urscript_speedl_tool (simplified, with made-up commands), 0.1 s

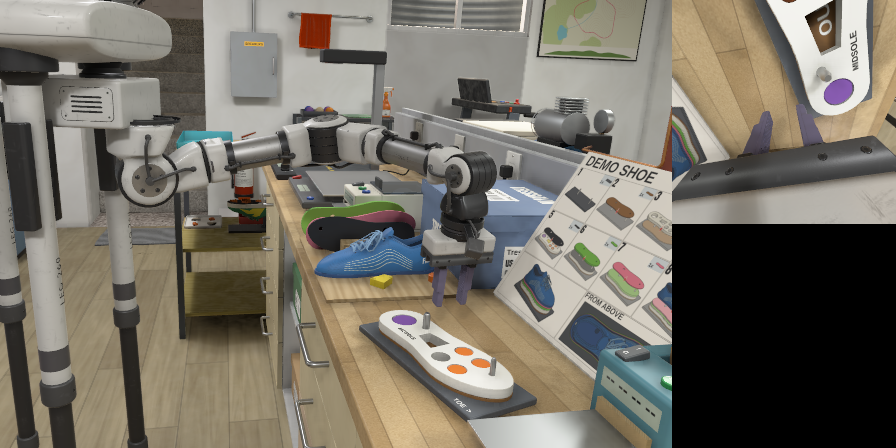R 210 378 910, -3 99 12, -96 1 -27, 34. Base. Camera 445, 1 27 96, 100 -4 0

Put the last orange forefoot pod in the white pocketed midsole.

speedl(in_tool([-0.141, -0.067, 0.010, -0.11, 0.23, -1.05]), a=5)
rq_move(175)
set_base([0.000, 0.000, 0.00])
